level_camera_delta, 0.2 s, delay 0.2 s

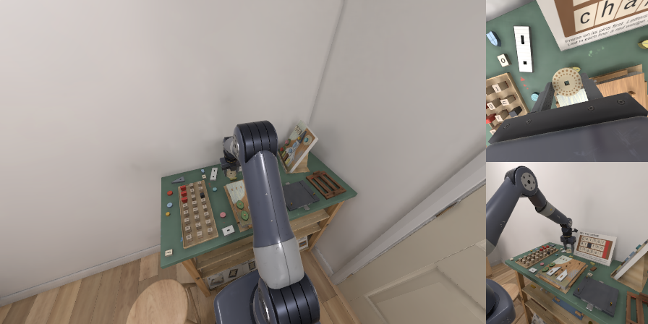R -65 630 639, -7 98 19, 94 0 34, 55. Base. Camera 702, 0 65 76, 100 0 0

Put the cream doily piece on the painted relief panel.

R591500484500500500490 B500500500
